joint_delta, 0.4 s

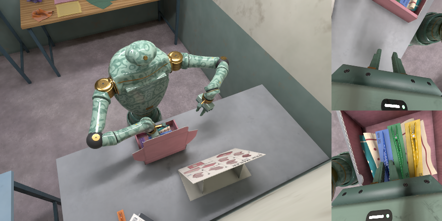R joints 94 36 -106 126 -129 65 -5, 377 -42 840, 5 38 -92, 99 -13 0, 13. L joints 94 64 -75 122 134 -109 9, 420 240 972, -2 -21 -98, -100 -8 4, 30. Torso joints 263. Base. Camera 903 -305 2039, -47 28 -84, 50 87 1

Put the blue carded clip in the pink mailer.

R496499498497497497500515 B500500500
